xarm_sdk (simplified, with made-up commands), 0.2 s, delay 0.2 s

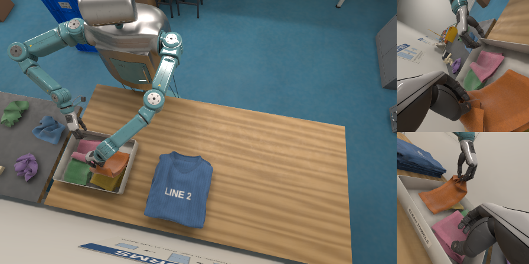R 507 -191 891, 11 15 -98, 93 33 15, 29, tips 15 25 124, 21 69 125, 4 69 125. L 672 -11 950, 32 -1 -95, 0 100 -1, 4, tips 16 -39 122, 22 -57 124, 4 -59 125. Base. Camera 803 521 1982, -36 -8 -93, -20 98 -1
right.set_servo_cartesian([507.5, -190.9, 891.3, 171.3, -5.7, 110.3])
right.set_gripper_position(260)
right.move_thumb(15.1, 24.8, 124.2)
right.move_index(21.3, 69.1, 125.4)
right.move_middle(3.6, 69.3, 125.2)
left.set_servo_cartesian([672.1, -11.2, 949.8, -179.6, 19.0, -179.9])
left.set_gripper_position(31)
left.move_thumb(16.3, -39.4, 122.3)
left.move_index(21.6, -56.7, 124.3)
left.move_middle(3.7, -59.0, 124.6)
base.move(0.0, 0.0, 0.0)

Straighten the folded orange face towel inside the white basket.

right.set_servo_cartesian([507.5, -191.0, 891.3, 171.3, -5.7, 110.3])
right.move_thumb(15.2, 24.5, 124.3)
right.move_index(21.2, 68.6, 125.4)
right.move_middle(3.7, 68.6, 125.1)
left.set_servo_cartesian([670.0, -10.3, 940.7, -179.4, 18.3, -179.8])
left.set_gripper_position(0)
left.move_thumb(17.3, -52.5, 117.1)
left.move_index(20.7, -47.1, 120.4)
left.move_middle(4.0, -54.4, 122.7)
base.move(-0.1, -0.1, 0.0)
